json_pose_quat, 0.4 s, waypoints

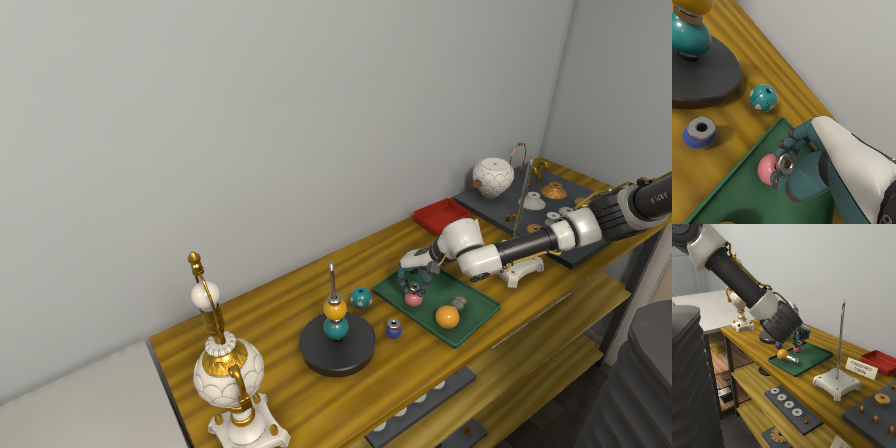R 354 -525 52, 0 2 -100, 75 -66 -2, 19, tips 16 30 124, 23 63 125, 6 64 125, -10 42 57, -22 41 52. Base. Camera 578 289 855, -4 -82 -58, -99 9 -6
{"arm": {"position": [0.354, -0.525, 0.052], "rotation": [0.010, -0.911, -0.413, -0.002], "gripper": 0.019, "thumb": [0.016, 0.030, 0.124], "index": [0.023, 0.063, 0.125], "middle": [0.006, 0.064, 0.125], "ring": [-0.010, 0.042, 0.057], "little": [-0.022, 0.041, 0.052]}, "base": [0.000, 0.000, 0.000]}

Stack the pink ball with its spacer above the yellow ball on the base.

{"arm": {"position": [0.354, -0.522, 0.049], "gripper": 0.001, "thumb": [0.015, 0.034, 0.123], "index": [0.023, 0.059, 0.124], "middle": [0.007, 0.061, 0.124], "ring": [-0.010, 0.042, 0.059], "little": [-0.021, 0.041, 0.054]}}
